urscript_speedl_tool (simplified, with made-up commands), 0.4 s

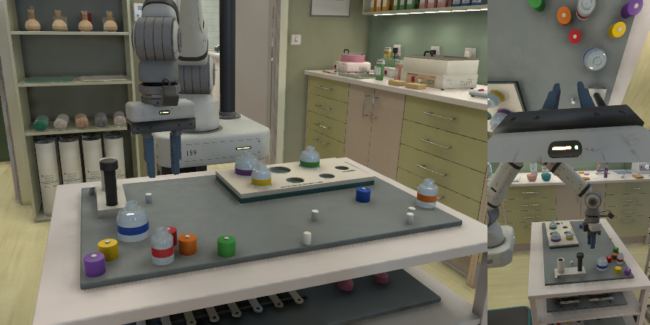R -143 238 749, 0 100 1, -90 0 -44, 34. Base. Camera 351, 0 29 96, 100 -1 0

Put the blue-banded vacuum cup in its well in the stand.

speedl(in_tool([0.076, 0.138, 0.048, 0.00, 0.00, 0.00]), a=5)
rq_move(177)
set_base([0.000, 0.000, 0.000])
